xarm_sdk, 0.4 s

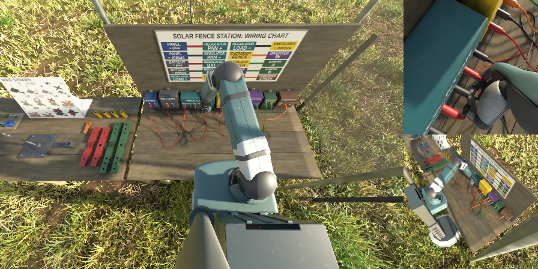R 617 191 66, 28 64 -72, -2 -74 -67, 0, tips 16 39 104, 19 54 108, 7 44 68. Base. Head 0 64. Camera -1 173 896, 44 0 -90, 0 -100 0
arm.set_servo_cartesian([616.7, 191.0, 65.6, -136.9, -11.2, -12.1])
arm.set_gripper_position(0)
arm.move_thumb(16.0, 39.4, 103.9)
arm.move_index(18.8, 54.2, 107.9)
arm.move_middle(6.6, 43.5, 67.9)
base.move(0.0, 0.0, 0.0)
head.move(0.1, 63.9)

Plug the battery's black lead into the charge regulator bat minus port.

arm.set_servo_cartesian([614.5, 191.1, 67.1, -136.3, -12.5, -11.8])
arm.set_gripper_position(3)
arm.move_thumb(21.0, 58.4, 90.9)
arm.move_index(24.4, 31.4, 89.9)
arm.move_middle(6.6, 43.6, 63.9)
base.move(0.5, 0.0, 0.0)
